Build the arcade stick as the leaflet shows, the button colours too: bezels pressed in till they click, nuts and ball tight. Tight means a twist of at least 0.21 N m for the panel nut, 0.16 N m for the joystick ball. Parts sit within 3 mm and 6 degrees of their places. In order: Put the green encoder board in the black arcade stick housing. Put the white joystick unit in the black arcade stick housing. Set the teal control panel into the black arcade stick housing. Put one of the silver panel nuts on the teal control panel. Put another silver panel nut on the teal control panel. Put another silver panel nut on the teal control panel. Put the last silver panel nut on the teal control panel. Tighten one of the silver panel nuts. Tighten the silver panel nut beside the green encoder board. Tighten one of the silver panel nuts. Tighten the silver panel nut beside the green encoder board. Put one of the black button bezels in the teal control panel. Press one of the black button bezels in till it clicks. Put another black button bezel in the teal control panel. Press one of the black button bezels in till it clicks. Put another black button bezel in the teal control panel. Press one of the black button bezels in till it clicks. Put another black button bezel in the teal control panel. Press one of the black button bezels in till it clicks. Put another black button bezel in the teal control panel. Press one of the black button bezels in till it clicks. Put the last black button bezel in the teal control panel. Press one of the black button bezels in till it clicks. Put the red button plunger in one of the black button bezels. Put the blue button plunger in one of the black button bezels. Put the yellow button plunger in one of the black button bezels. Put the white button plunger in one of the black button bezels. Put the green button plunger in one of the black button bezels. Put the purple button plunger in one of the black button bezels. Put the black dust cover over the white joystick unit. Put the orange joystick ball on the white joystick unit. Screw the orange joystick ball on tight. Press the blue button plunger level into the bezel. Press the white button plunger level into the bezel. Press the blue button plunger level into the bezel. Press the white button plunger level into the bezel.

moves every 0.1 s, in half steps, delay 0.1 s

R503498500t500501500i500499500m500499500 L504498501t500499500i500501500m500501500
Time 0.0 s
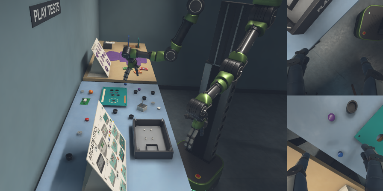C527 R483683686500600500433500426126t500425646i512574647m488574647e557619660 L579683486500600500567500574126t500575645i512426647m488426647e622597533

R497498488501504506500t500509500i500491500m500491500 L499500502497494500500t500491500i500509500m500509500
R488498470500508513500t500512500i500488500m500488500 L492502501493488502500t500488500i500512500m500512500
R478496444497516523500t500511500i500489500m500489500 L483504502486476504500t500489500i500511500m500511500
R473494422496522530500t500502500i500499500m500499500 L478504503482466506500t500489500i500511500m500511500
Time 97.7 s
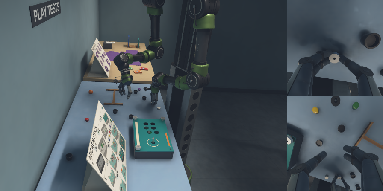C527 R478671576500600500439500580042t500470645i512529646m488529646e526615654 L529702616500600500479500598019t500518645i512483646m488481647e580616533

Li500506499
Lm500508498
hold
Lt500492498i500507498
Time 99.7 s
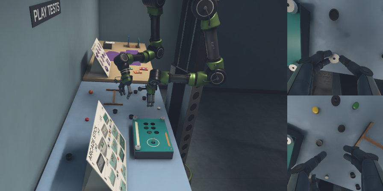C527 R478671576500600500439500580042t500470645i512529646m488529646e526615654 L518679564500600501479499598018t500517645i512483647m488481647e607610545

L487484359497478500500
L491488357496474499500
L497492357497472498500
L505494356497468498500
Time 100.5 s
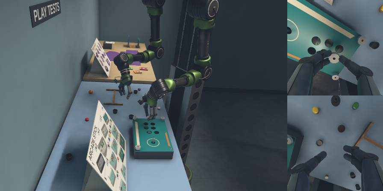C527 R478671576500600500439500580042t500470645i512529646m488529646e526615654 L518676519500600501447499585018t500517645i512483647m488481647e589613563

L548498369498452499500
L554498377498452499500
L561498385498452499500
L568498393497450498500
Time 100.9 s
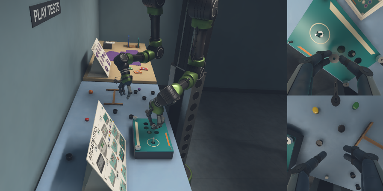C527 R478671575500600500439500580042t500470645i512529646m488529646e526615654 L525676500499600501429499570018t500517645i512483647m488481647e582615562

L573496399497450498500
L575496409497452498500
L573494418498454499500
L566494433500460497500
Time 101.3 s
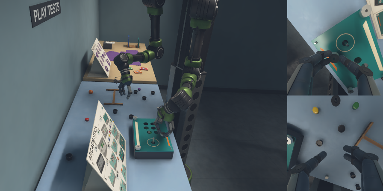C527 R478671575500600500439500580042t500470645i512529646m488529646e526615654 L538675483499600500411499546018t500517645i512483647m488481647e574616558

L554494448500468497500
L541496464500478497500
L529496477498486499500
L518498487498490499500t500490497m500511496
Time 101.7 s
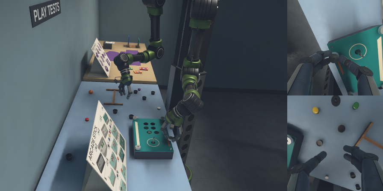C527 R478671575500600500439500580042t500470645i512529646m488529646e526615654 L545675476500600500406500533018t500517645i512483647m488481647e573616555

L511498493
hold
hold
hold
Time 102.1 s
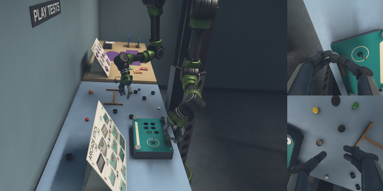C527 R478671575500600500439500580042t500470645i512529646m488529646e526615654 L547675474500600500405500530018t500518645i512483646m488482647e572616555

hold
hold
hold
hold
L500498503
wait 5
L498518496
L496536492
L496546492
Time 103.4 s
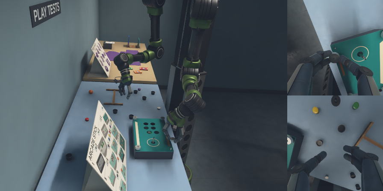C527 R478671575500600500439500580042t500470645i512529646m488529646e526615654 L546676474500600500405500530018t500518645i512483646m488482647e572616554

L499542494
L501532498
L502524501
L502516501
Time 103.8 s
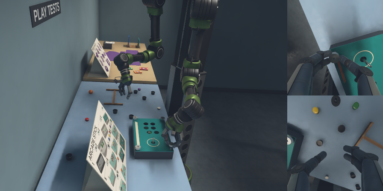C527 R478671575500600500439500580042t500470645i512529646m488529646e526615654 L546683473500600500405500530018t500518645i512483646m488482647e572617553

L502512501
hold
hold
hold
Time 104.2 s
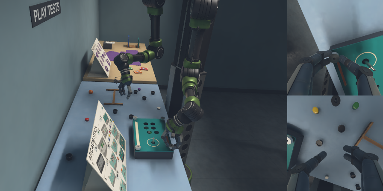C527 R478671575500600500439500580042t500470645i512529646m488529646e526615654 L546685473500600500405500530018t500518645i512483646m488482647e572617552

hold
L500506503t500495499i500504499m500505499
L500510503t500499500i500501500m500501500
L500510503t500501500i500498500m500498500
Lt500503500i500497500m500497500
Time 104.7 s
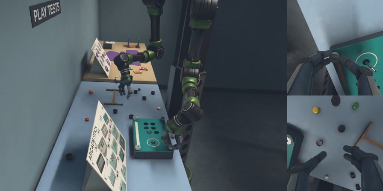C527 R478671575500600500439500580042t500470645i512529646m488529646e526615654 L546686473500600500405500530020t500519646i512483647m488481647e572617552

Lt500504500i500496500m500496500
Lt500506500i500494500m500495500
Lm500497500
hold
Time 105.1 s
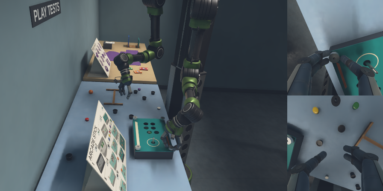C527 R478671575500600500439500580042t500470645i512529646m488529646e526615654 L546687473500600500405500530030t500524646i512478647m488477647e572617552

L502500501
R498498496500502500500 L502494501t500504500i500495500m500495500
R490500477502512501500 L502476501t500504500
R479502453504520501500 L493460499500496500500
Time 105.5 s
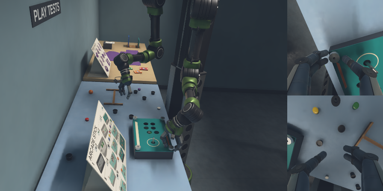C527 R478671575500600500441500581042t500470645i512529646m488529646e525615653 L546686473500600500405500530038t500528646i512473647m488473647e572617552

R467504423504526501500 L467456497500486500500
R456504401504528501500 L434462493501476498500
R450504386503528502500 L405466491501468498500
R448504382503530502500 L388466487500464497500
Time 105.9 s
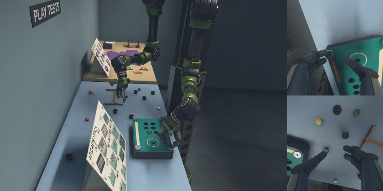C527 R471672560500600503454497588042t500470645i512529646m488529646e515617643 L538679472501600500402501520042t500530646i512471647m488471647e573617552

R448506382503530502500 L382464485500462497500
R449504385503530502500 L379464485500462497500
R450504386503528502500 L378462487501462498500
R453502396502528504500 L378462487500464500500
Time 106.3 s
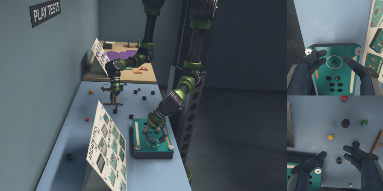C527 R463673541499600506469494595042t500470645i512529646m488529646e505616627 L518674469504600501400504498042t500530646i512471647m488471647e572617546

R462502413502528504500 L382464488500464500500
R473500438502526504500 L391466490498464499500
R486500466500518503500 L409470492498462499500
L434476496498466499500
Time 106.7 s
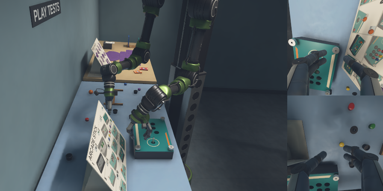C527 R457674528499600508483492598042t500470645i512529646m488529646e499613616 L500668467505600502403506478042t500530646i512471647m488471647e566616539

L463486499500476500500
hold
L496496502
hold
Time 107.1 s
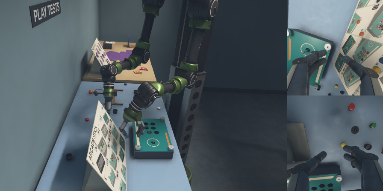C527 R457674528498600508484492598042t500470645i512529646m488529646e499613616 L495667466505600503405506468042t500530646i512471647m488471647e564616537

hold
hold
hold
R499498504
hold
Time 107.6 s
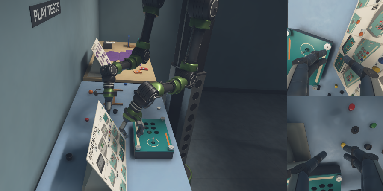C527 R457674528498600508484492598042t500470645i512529646m488529646e499613616 L495667466505600503405506468042t500530646i512471647m488471647e564616537

hold
hold
hold
B497502499
B491506496
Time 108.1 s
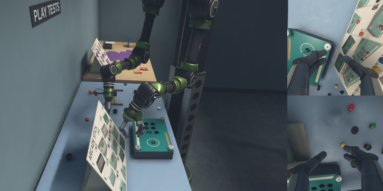C527 R457674528498600508484492598042t500470645i512529646m488529646e499613616 L495667466505600503405506468042t500530646i512471647m488471647e564616537

B482512493
R508496503500500500500 B474518489
B466524486
B459529483
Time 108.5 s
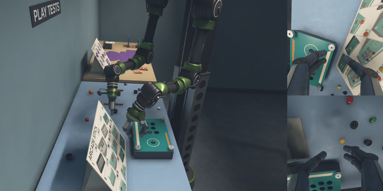C527 R464674531499600508487492599042t500470645i512529646m488529646e507613617 L500667468506600502405506470042t500530646i512471647m488471647e571616537

B452533480
B447536478
B444539476
B442541475
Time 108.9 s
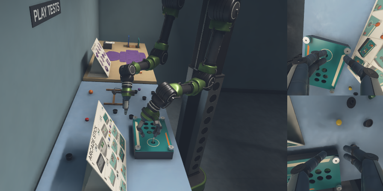C527 R488674536499600508493492599042t500470645i512529646m488529646e538613619 L520667470505600502403506477042t500530646i512471647m488471647e596616534

B440542475
B440542475
B442541476
B445539477
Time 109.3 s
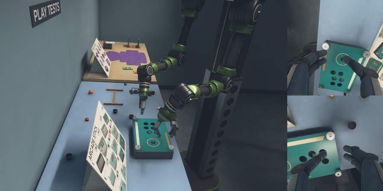C527 R513674539500600508500492600042t500470645i512529646m488529646e568613619 L541667471505600502402506484042t500530646i512471647m488471647e620616530

B448536478
B453532480
B460527483
B467522486
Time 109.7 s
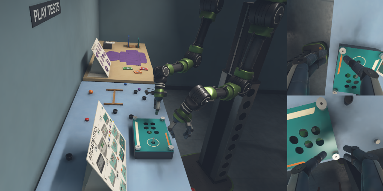C527 R533673540500600508506492599042t500470645i512529646m488529646e593613617 L557667471505600502401505489042t500530646i512471647m488471647e639616525

B475517489
B483512493
B492506497
hold
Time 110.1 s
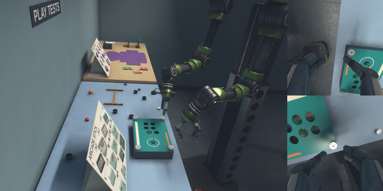C527 R541673540500600508508492599042t500470645i512529646m488529646e602613616 L564667471505600501401505491042t500530646i512471647m488471647e647616523

hold
hold
hold
hold
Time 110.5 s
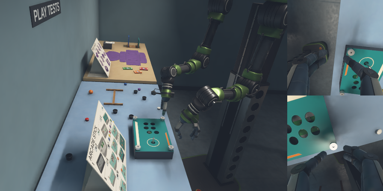C527 R540674541501600508508492599042t500470645i512529646m488529646e602613616 L562667471506600501401506491042t500530646i512471647m488471647e647616523

hold
hold
hold
R499500502
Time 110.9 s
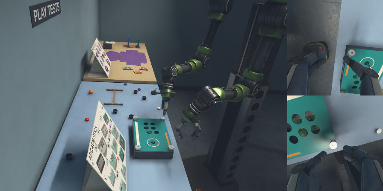C527 R541674540501600508508492599042t500470645i512529646m488529646e603613616 L563667471506600501401506491042t500530646i512471647m488471647e647616523

hold
hold
hold
L483506505500492500500
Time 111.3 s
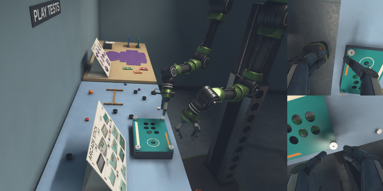C527 R541674540501600508508492599042t500470645i512529646m488529646e603613616 L563667471506600501401506491042t500530646i512471647m488471647e647616523

L461514504498484499500
L431524506500478497500
L417532508500476497500
L418530509498476499500
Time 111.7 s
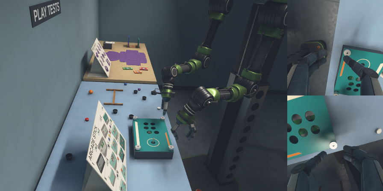C527 R541674540501600508508492599042t500470645i512529646m488529646e602613616 L554670471507600502402507481042t500530646i512471647m488471647e641615520

L437524509498476499500
L462512506
hold
hold
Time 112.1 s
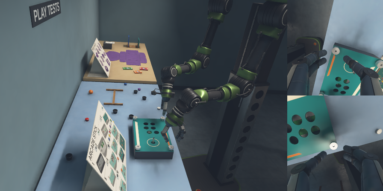C527 R541674540501600508508492599042t500470645i512529646m488529646e603613616 L546674472508600502405508471042t500530646i512471647m488471647e634614518

hold
hold
hold
R497518500492488501500t500504500i500496500m500497500 L502518504497492508500t500495500i500505500m500505500
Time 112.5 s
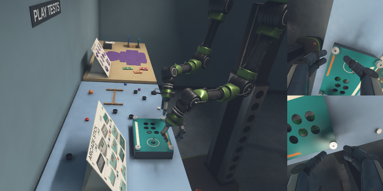C527 R541674540501600508508492599042t500470645i512529646m488529646e603613616 L546674472507600502405508471042t500530646i512471647m488471647e634614518

R498538499484478500500i500495500m500496500 L503538505494486513500i500506500m500506500
R500556500484476500500t500504500 L508556506496486515500t500498500i500502500m500502500
R502560501t500500501i500500501m500500501 L506558505497490510500t500495499i500504499m500504499
R499550502t500504500i500498500m500498500 L503550502t500499500i500502500m500502500
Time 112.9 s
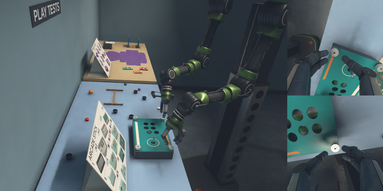C527 R540680540500600501498499600034t500474645i512524646m488525646e602613616 L546680473501600501406502465034t500526646i512475647m488475647e637614520

R499538502497498500500t500502500m500498500 L502540501i500502500
R500522500t500504499i500496499m500497499 Lm500501500
Rt500501500i500499500m500498500 L502510501
hold
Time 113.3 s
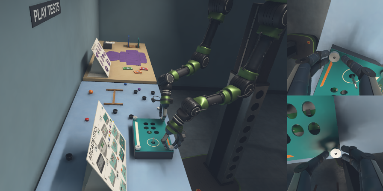C527 R540686540500600500497500600030t500476645i512523646m488524646e601613616 L546686473500600500407500464030t500524646i512477647m488477647e637614520

hold
hold
hold
R502500501500496500500 L502500501500504500500t500494500i500505500m500505500
R502500501500492500500 L502500501499508502500
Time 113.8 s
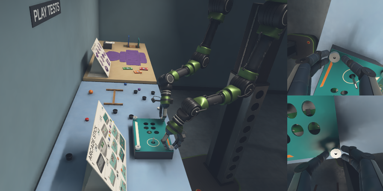C527 R540686540500600500497500600030t500476645i512523647m488523646e601613616 L546686473500600500407500464030t500524646i512477647m488477647e637614520

R502500501500484500500 L502498501499514502500t500494500i500505500m500505500
R503498502500476500500 L500498503500524500500t500494500i500506500m500505500
R503498502500456500500 L500498503500544500500t500497499i500502499m500502499
R503498502500432500500 L500498503500568500500t500493497i500505498m500504498
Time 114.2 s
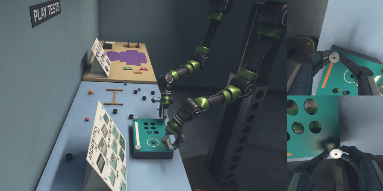C527 R540686540500600500487500599030t500476645i512523647m488523646e600612615 L546686473500600500404500473021t500519647i512481647m488482647e637614519

R502498501500402500500 L503498502500596500500t500489495i500508497m500507497
R500500503500378500500 L502498501500620500500t500488495i500509497
R502498501500360500500 L502498501500636500500i500509497m500506498
R503496502500350500500 L502496501502646501500i500509497
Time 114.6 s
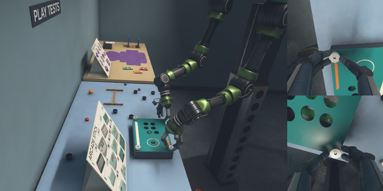C527 R540687540499600500437499578030t500476645i512523647m488523646e591608608 L546687473501600499403501525018t500518645i512482647m488484646e633613514

R504496501501346498500 L502496501502648501500
R503496502501344498500 L502496501502650501500
R503496502502344497500 L502496501502650501500
R503496505502344497500 L502496501501650498500
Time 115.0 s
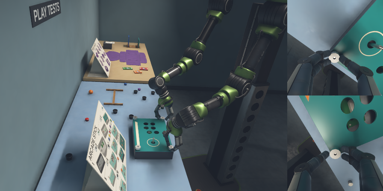C527 R540687540498600499400498503030t500476645i512523647m488523646e581599596 L546687473500600499453501588018t500518645i512482647m488483646e622607506

R503496505503344500500 L502496501501650498500
R503496505503344500500 L502496501500650497500
R502498504503344500500 L502496501500650497500
R499498504502344501500 L502496501500650497500
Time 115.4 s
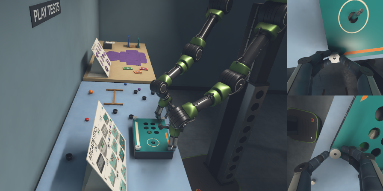C527 R541687540500600498433499425030t500476645i512523647m488523646e581593587 L547687473499600499535501594018t500518645i512482646m488484646e608598500

R499498504503344502500 L502496501500650497500
R501498506502344504500 L502496501498650499500
R500498503502344504500 L502496501497650498500
R499498504500344503500 L502496501497650498500
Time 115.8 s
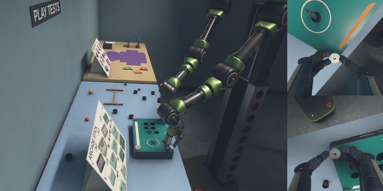C527 R540687540501600499504499400030t500476645i512523647m488523646e588598588 L547687473499600501588501547018t500518645i512482646m488484646e602594501

R498498503500342503500 L499496502496652499500
R498498503499342504500 L499496502496652499500
R499498502499342504500 L499496502496652499500
R500498503498344503500 L500496503496650499500
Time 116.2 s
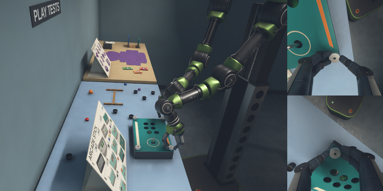C527 R540687540502600500579498439030t500476645i512523647m488523646e598607600 L547687472499600502594502465018t500518645i512482646m488484646e606599509

R500496500498350503500 L500496503496644499500
R499496502495356503500 L500496503496640502500
R498496499495370503500 L500496503496638502500
R497496500495386503500 L500496503498642503500
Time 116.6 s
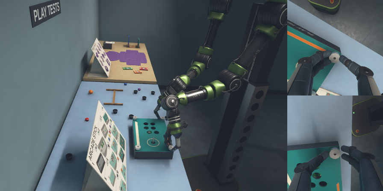C527 R540687540502600502596497529030t500476645i512523647m488523646e606613614 L546687472500600502530501405018t500518645i512482646m488484646e622610517

R498496499495416503500 L500496503496644502500
L500496503498642503500
R499498502496480502500 L500496503496632505500
L500496503496616505500
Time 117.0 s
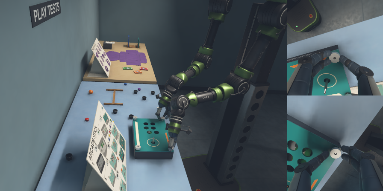C527 R540686540500600501574499567030t500476645i512523647m488523646e607614618 L546687473501600501453502412018t500519645i512482646m488484646e633614520

R503498502499498502500 L500496503496588505500
R503498502 L499496502498554503500
hold
hold
